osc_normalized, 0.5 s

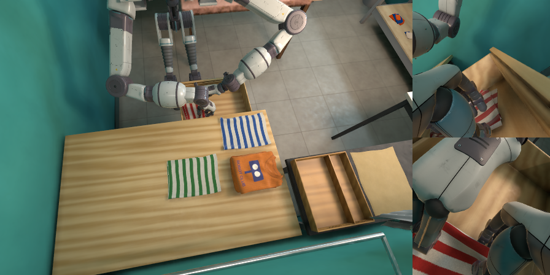R 544 93 690, 0 -42 -91, 0 91 -42, 23, tips 21 36 153, 30 80 155, 5 79 154. L 434 106 690, 0 -33 -95, 0 95 -33, 23, tips 21 -36 153, 30 -80 154, 6 -80 154. Base. Camera 1107 -3 1814, -32 8 -94, 16 99 3

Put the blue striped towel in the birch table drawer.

[0.001, 0.157, 0.005, 0.205, 0.003, 0.000, 0.59, 0.000, 0.000, 0.000, 0.000, -0.008, -0.005, 0.000, 0.000, 0.000, 0.001, 0.133, 0.002, 0.150, 0.000, 0.003, 0.59, 0.000, 0.000, 0.000, 0.001, 0.003, 0.006, 0.000, 0.002, 0.007, 0.000, 0.000, 0.000]
